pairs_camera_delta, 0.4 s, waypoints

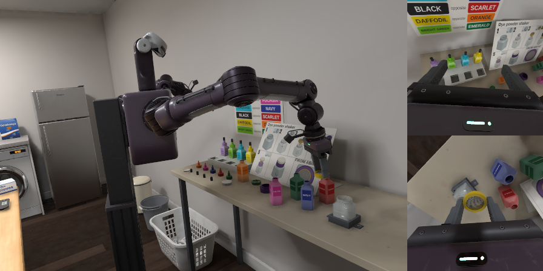R 407 125 959, 26 95 19, -5 -19 98, 46. L 34 -149 1564, 84 50 21, 21 7 -98, 110. Base. Camera 509, -9 -98 -18

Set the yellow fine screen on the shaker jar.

R: position x=+69 y=+27 z=-25 rotation rx=+0.1 ry=+5.0 rz=+0.4 grip=-10 | L: position x=-1 y=+0 z=+0
